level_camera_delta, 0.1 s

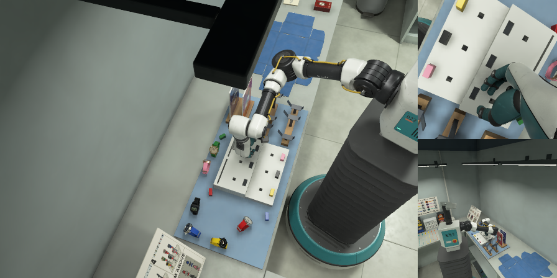R 99 1294 697, 41 73 55, -31 68 -66, 28, tips 15 25 124, 24 68 126, 6 68 125, -10 41 66, -21 39 60. Base. Camera 1397, -6 87 49, 100 7 0

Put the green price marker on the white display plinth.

R480500510511529512501t500500500i500501500m500500500r500500499l500500500
